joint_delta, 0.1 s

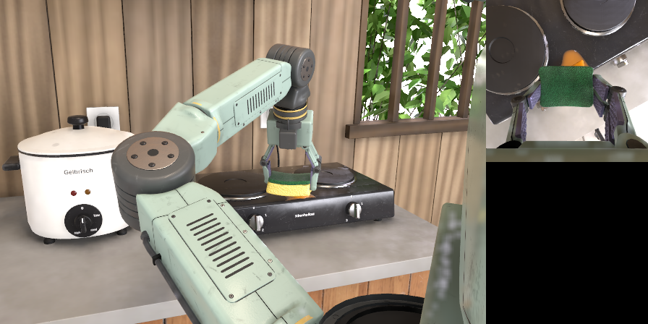R joints 16 111 74 79 80 91 -25, 523 -544 1037, 9 -32 -94, -96 -26 0, 82. Torso joints 588. Camera 220 257 1297, 44 -86 -26, -89 -46 0

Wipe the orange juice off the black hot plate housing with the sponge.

R496489509518508486490499
